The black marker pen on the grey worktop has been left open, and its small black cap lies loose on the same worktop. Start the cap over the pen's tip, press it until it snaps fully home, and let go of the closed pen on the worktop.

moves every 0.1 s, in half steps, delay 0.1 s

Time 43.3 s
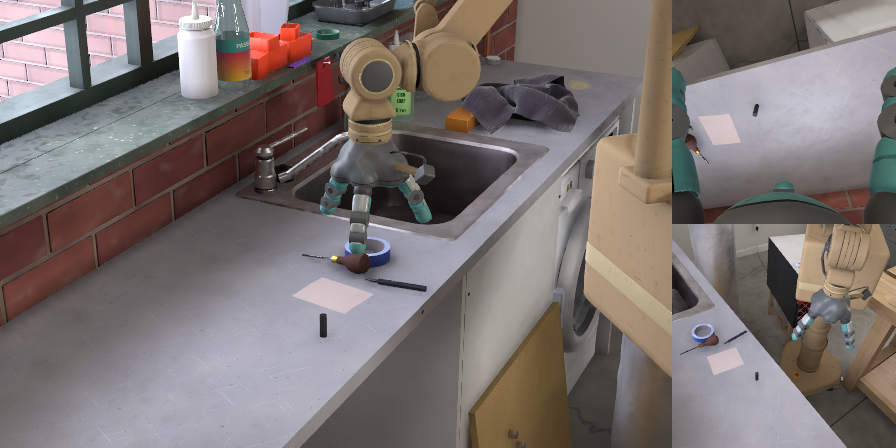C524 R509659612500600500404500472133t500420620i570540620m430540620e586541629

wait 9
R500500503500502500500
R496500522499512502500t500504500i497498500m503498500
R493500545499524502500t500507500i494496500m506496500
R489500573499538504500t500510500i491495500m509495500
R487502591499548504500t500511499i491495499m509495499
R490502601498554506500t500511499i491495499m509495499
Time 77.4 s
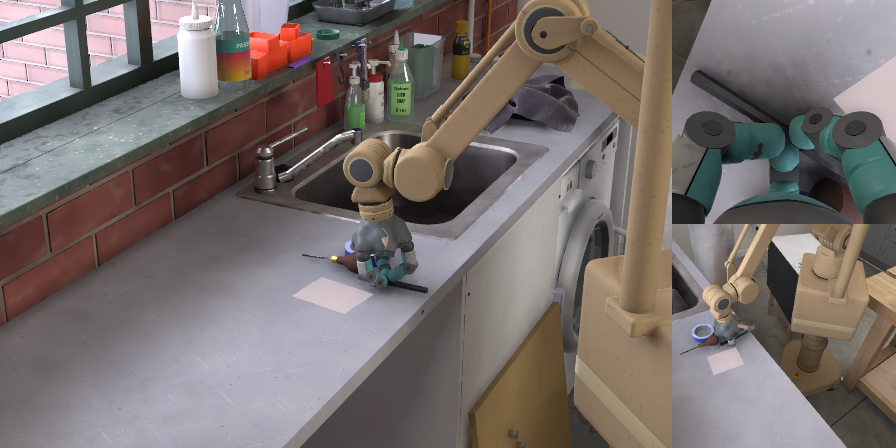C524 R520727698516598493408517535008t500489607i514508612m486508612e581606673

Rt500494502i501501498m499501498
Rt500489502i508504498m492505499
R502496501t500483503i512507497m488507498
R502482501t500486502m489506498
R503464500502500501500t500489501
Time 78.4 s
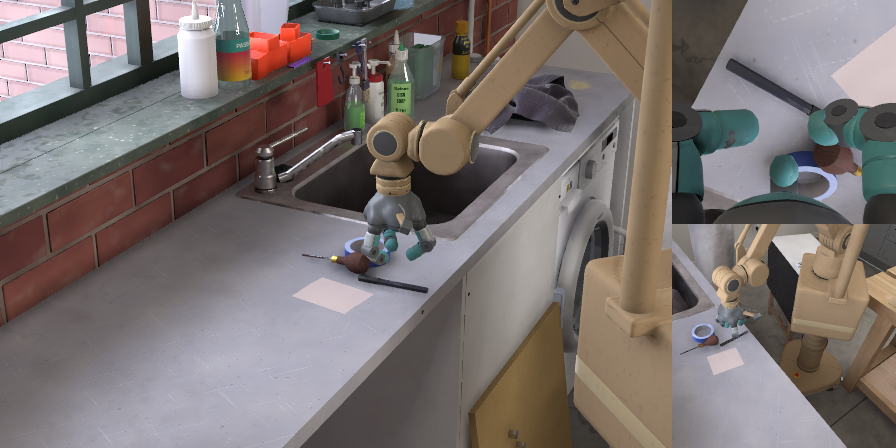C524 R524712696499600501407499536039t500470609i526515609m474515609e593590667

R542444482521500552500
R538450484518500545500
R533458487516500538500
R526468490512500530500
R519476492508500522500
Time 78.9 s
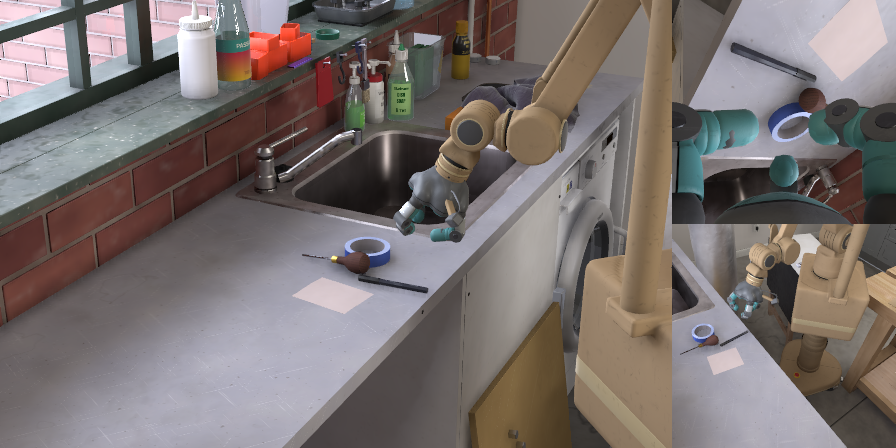C524 R534699692459589518417455532039t500470609i526515609m474515609e614574659

hold
R503496500
R500500500
hold
hold
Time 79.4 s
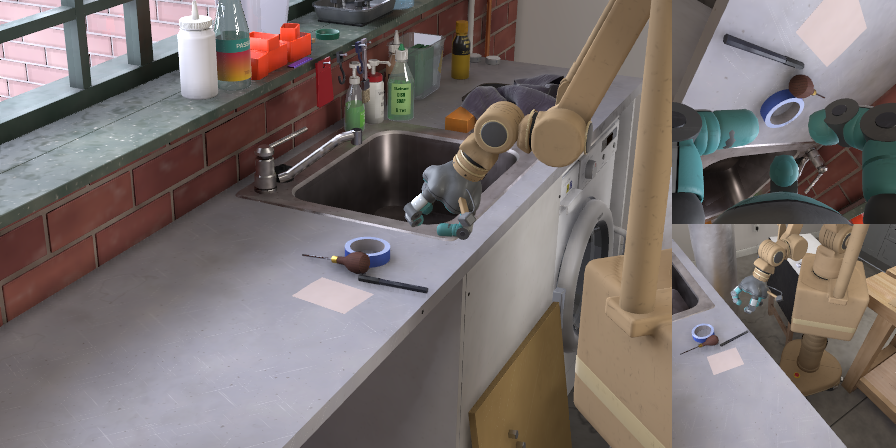C524 R537695691450584521421446530039t500470609i526515609m474515609e618572657

hold
hold
hold
hold
hold
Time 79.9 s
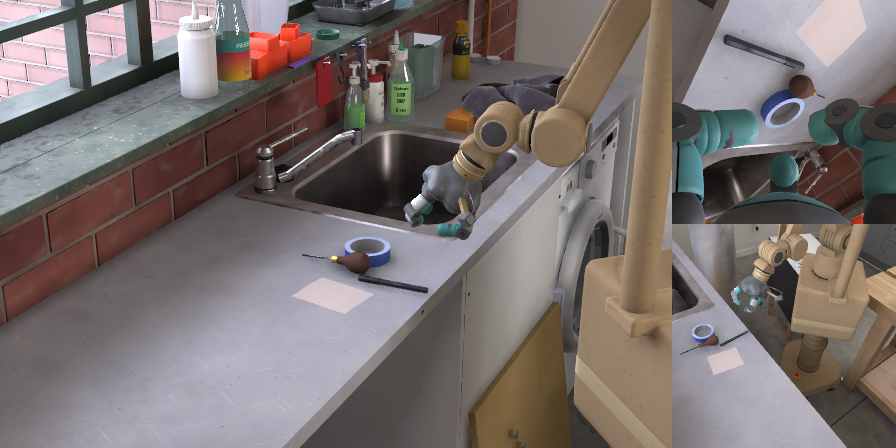C524 R537695691450584521421446530039t500470609i526515609m474515609e618573657

hold
hold
hold
hold
hold
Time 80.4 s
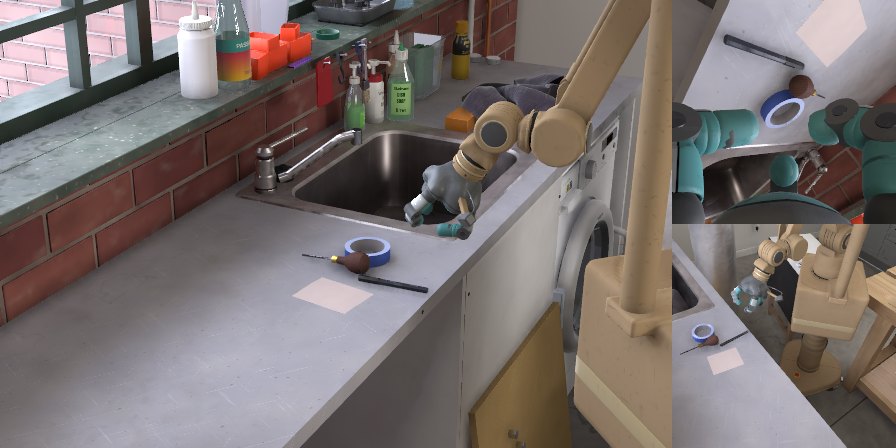C524 R537695691450584521421446530039t500470609i526515609m474515609e618573657

done
